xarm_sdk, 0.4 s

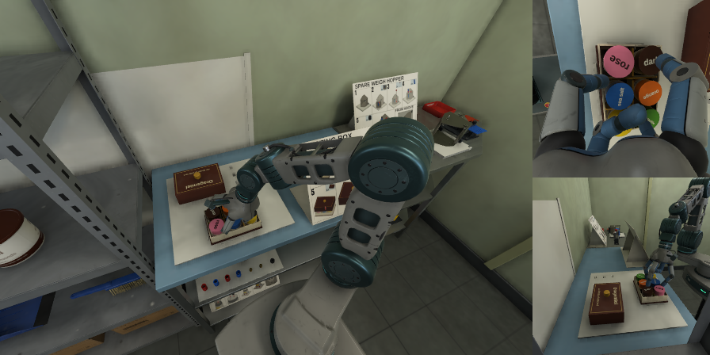R 430 29 69, 27 21 -94, 62 -78 0, 62, tips 0 -40 158, 83 0 158, 0 42 159, 24 0 98. Base. Camera 27 126 672, 62 -34 -71, -47 -88 1
arm.set_servo_cartesian([430.3, 29.0, 69.3, -179.9, -20.0, 38.5])
arm.set_gripper_position(331)
arm.move_thumb(0.0, -40.0, 157.6)
arm.move_index(82.9, 0.0, 157.6)
arm.move_middle(0.0, 41.5, 159.3)
arm.move_ring(23.8, 0.0, 98.1)
base.move(0.0, 0.0, 0.0)

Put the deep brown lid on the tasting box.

arm.set_servo_cartesian([486.9, 41.2, 99.5, -179.6, -23.8, 38.8])
arm.set_gripper_position(313)
arm.move_thumb(0.0, -39.0, 157.6)
arm.move_index(82.2, 0.0, 157.4)
arm.move_middle(0.0, 39.1, 157.5)
arm.move_ring(23.7, 0.0, 98.9)
